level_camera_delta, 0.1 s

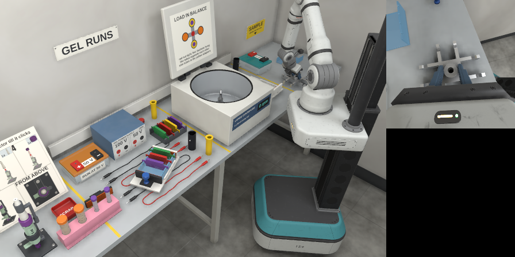R 624 1073 1823, 50 80 33, 57 -1 -82, 35. Base. Camera 1117, 0 63 78, 100 0 0

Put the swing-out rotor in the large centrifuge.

R496478498500498500490
